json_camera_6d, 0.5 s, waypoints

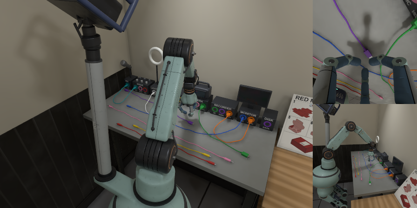R 195 61 1210, 7 85 52, 93 13 -34, 21, tips 0 -18 133, 16 9 133, -16 10 132. Base. Camera 786, -4 -84 -54
{"arm": {"position": [0.195, 0.061, 1.210], "rotation": [0.357, -0.503, 0.787, 0.932, 0.132, -0.338], "gripper": 0.021, "thumb": [0.000, -0.018, 0.133], "index": [0.016, 0.009, 0.133], "middle": [-0.016, 0.010, 0.132]}, "base": [0.000, 0.000, 0.000]}

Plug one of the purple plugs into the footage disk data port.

{"arm": {"position": [0.190, 0.119, 1.256], "rotation": [0.356, -0.503, 0.787, 0.932, 0.132, -0.338], "gripper": 0.033, "thumb": [0.000, -0.024, 0.133], "index": [0.021, 0.012, 0.133], "middle": [-0.021, 0.013, 0.132]}, "base": [0.000, 0.000, 0.000]}
